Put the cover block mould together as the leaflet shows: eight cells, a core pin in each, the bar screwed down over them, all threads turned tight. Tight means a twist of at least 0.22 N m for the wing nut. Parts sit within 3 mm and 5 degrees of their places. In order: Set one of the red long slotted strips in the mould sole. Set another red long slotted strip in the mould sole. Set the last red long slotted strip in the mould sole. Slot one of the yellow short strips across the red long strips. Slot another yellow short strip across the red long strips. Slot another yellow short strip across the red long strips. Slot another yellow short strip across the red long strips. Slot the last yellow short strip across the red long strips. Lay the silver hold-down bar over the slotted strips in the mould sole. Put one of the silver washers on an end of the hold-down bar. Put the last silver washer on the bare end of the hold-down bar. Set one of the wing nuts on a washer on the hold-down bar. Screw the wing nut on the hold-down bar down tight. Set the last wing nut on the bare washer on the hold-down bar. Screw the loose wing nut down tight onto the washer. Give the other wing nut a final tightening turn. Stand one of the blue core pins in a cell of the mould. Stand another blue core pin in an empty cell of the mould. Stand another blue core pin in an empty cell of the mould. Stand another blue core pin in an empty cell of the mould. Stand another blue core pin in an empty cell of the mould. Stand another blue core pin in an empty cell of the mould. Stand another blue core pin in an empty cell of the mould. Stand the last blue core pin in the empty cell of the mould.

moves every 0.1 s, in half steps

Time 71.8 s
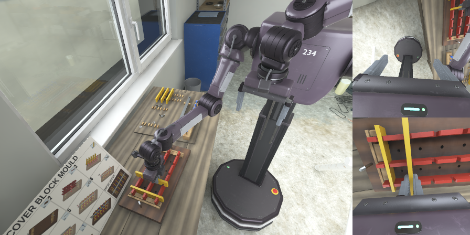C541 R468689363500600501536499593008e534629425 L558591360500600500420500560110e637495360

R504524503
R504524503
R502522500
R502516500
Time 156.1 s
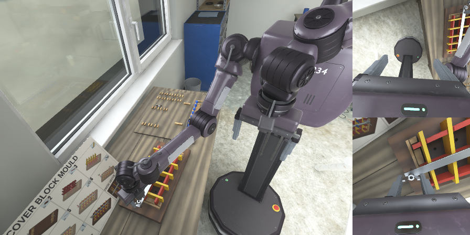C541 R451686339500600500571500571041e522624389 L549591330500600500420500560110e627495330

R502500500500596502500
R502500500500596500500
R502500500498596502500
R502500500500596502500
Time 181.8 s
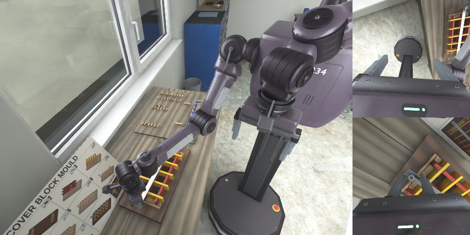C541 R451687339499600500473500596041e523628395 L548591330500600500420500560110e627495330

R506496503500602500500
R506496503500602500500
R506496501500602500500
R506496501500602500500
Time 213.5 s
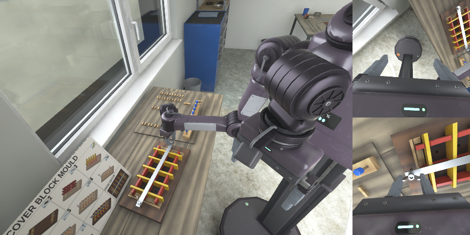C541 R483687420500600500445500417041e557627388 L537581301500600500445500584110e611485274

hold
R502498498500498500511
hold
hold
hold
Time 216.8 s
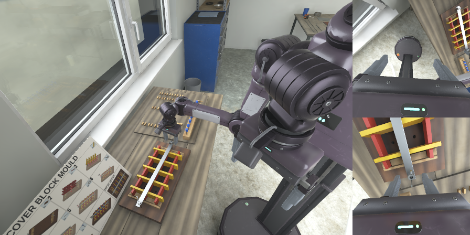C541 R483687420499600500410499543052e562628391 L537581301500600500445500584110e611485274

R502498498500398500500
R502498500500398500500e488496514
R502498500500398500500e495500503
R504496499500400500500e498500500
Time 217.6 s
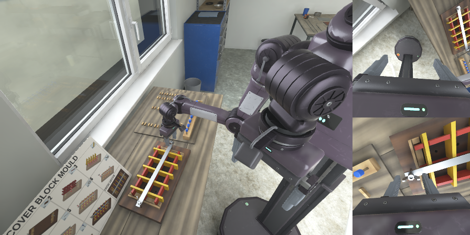C541 R483687420499600500445499416052e559627393 L537581301500600500445500584110e611485274

hold
hold
R502496498500500500460
R504498499500500500460
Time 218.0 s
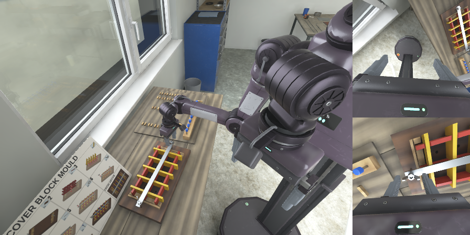C541 R483687420499600499446499416052e559627393 L537581301500600500445500584110e611485274

R504498499500500500460
hold
hold
R502498500500500500460
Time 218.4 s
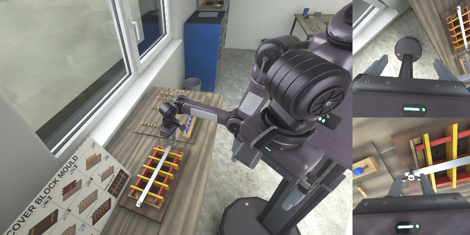C541 R483687420500600499446499416041e560627393 L537581301500600500445500584110e611485274

R502498500500500500490
R502498500500502500490
R502498500500524500490
R502498500500564500500
R502498500500594500500
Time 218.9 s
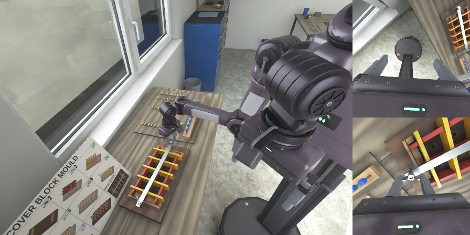C541 R483687420499600500422499438041e561627392 L538581301500600500445500584110e611485274

R502498500500602500500
R502498500500602500500
R502498500500602500500
R502498500500602500500
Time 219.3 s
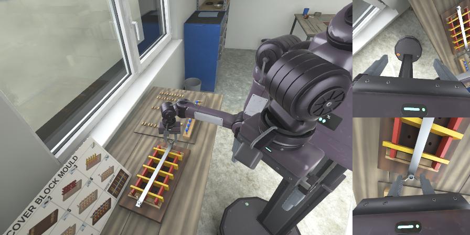C541 R483687420499600500401499512041e565628389 L537581301500600500445500584110e611485274

R502498500500602500500
R502498500500602500500
R504498501498602500500
R504498499498602500500
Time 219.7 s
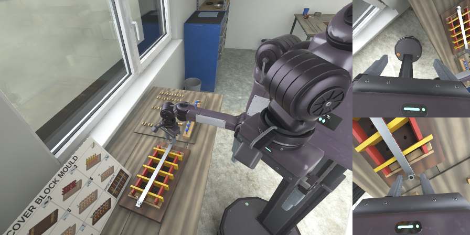C541 R483687420499600500438500578041e567629387 L537581301500600500445500584110e611485274

R504498499500602500500
R504498499498602500500
R504498499498602500500
R504498499498600500500
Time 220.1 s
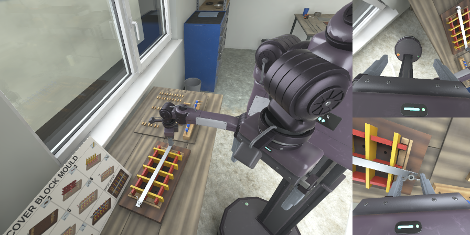C541 R483687420499600500511500599041e568629387 L537581301500600500445500584110e611485274

R504498499498602500500
R504498499498602500500
R504498499498602500500
R504498499498602502500
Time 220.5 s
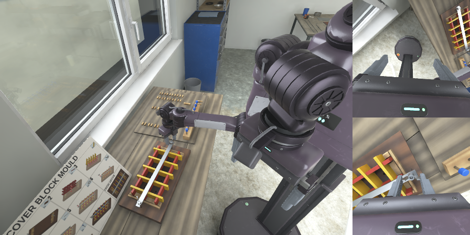C541 R483687420500600501578500562041e567629388 L537581301500600500445500584110e611485274

R502498498498602502500
R502498498498602502500
R502498498498602502500
R502498498498602502500
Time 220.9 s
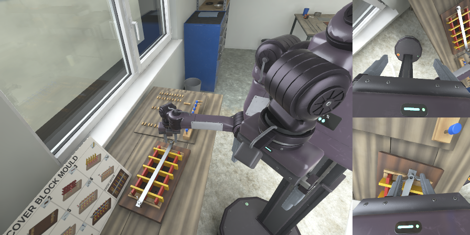C541 R483687420500600500599500489041e564628388 L537581301500600500445500584110e611485274

R502498498500602502500
R502498498500600502500
R502498498500602502500
R502498498500602502500
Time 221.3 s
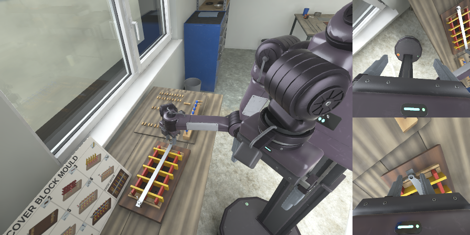C541 R483687420500600500563500422041e559627389 L537581301500600500445500584110e611485274

R502498498500602502500e481496493
R502498498500602502500e493498493
R502498498500602502500e499500494
R502498498500602500500e497500495
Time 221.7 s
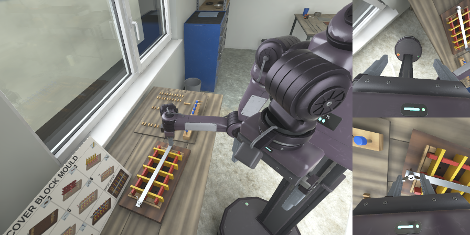C541 R483687420500600500489500401041e557627388 L538581301500600500445500584110e611485274

R502498498500602500500e496498497
R502498498500580500500e496500497
R502498498500536500500
R502498500500508500500
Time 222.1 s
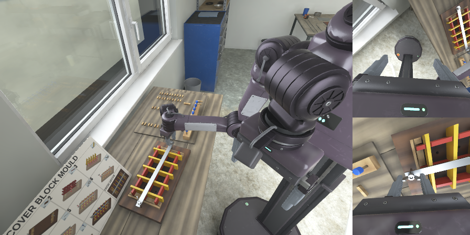C541 R483687420500600500447500415041e557627388 L537581301500600500445500584110e611485274

hold
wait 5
R502498502500500500511
hold
hold
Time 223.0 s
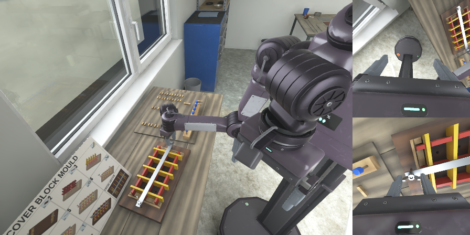C541 R483687420500600500447500415050e557627388 L537581301500600500445500584110e611485274

hold
R502498498
hold
R504498499500476500500
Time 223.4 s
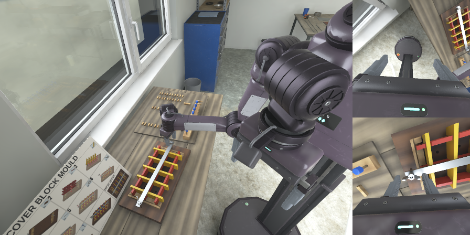C541 R483687420500600500449500414052e557627388 L537581301500600500445500584110e611485274

R504498501500432500500
R502498500500400502500
R502498498500392502500
R502498498500390500500
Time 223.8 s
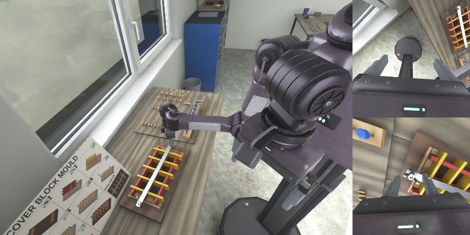C541 R483687420500600500520500402052e562628388 L537581301500600500445500584110e611485274

R504498501502392500500
R504498499500392502500
R502498498500392502500
R502498500500392500500
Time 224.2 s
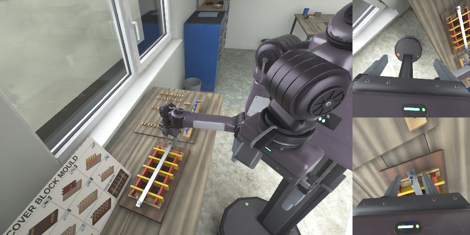C541 R483687420500600500586500449052e566628387 L537581301500600500445500584110e611485274

R502498498500392500500
R502498498500392500500
R502498498500392502500
R502498500500392502500
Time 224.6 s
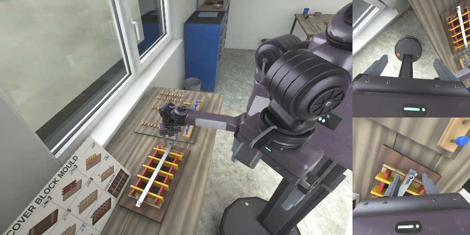C541 R483687420499600500595501530052e568629387 L537581301500600500445500584110e611485274

R502498500500392500500
R502496500502392500500
R502496500500392500500
R504498499500392500500
